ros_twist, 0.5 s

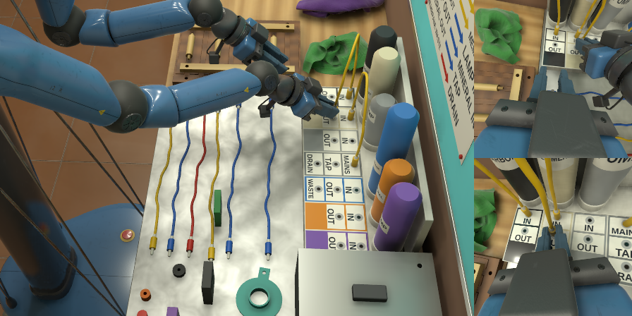R 671 138 71, 73 23 -64, 30 -95 0, 12. L 550 222 129, 76 -4 -65, -6 -100 0, 24. Base. Camera 528 -812 1111, -5 61 -79, 100 6 -2

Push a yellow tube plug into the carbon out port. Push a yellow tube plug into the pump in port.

right_twist: {linear: {x: -0.003, y: -0.001, z: -0.018}, angular: {x: -0.02, y: 0.03, z: 0.00}}
right_gripper: {position: 0.000}
left_twist: {linear: {x: 0.000, y: 0.000, z: 0.000}, angular: {x: 0.00, y: 0.00, z: 0.00}}
left_gripper: {position: 0.024}
cmd_vel: {linear: {x: 0.000, y: 0.000}, angular: {z: 0.000}}
